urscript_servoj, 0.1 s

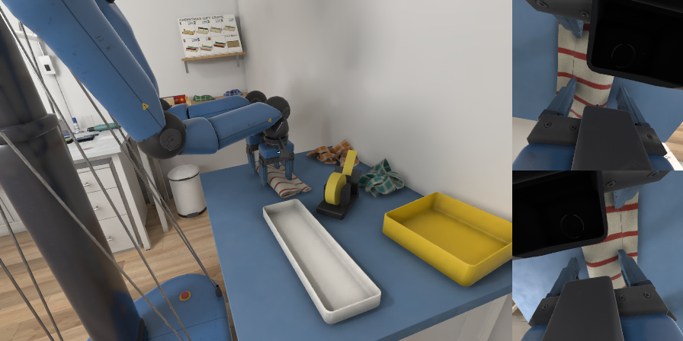R joints -26 16 78 8 -91 -70, 481 17 22, -2 14 -99, 99 12 0, 74. L joints -11 6 90 8 -94 -72, 471 110 22, 2 -14 -99, -99 -11 0, 77. Torso joints 717. Base. Camera 275 -688 397, 18 89 -42, 97 -24 -10
servoj([-0.4617, 0.2740, 1.3532, 0.1317, -1.5841, -1.2234]) # right
rq_move(53) # right
servoj([-0.1925, 0.1032, 1.5795, 0.1312, -1.6387, -1.2516]) # left
rq_move(47) # left
set_torso([0.717])
set_base([0.000, 0.000, 0.0000])

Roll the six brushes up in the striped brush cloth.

servoj([-0.4633, 0.2724, 1.3522, 0.1314, -1.5805, -1.2221]) # right
servoj([-0.1925, 0.1028, 1.5728, 0.1309, -1.6305, -1.2526]) # left
set_base([0.000, 0.000, 0.0001])
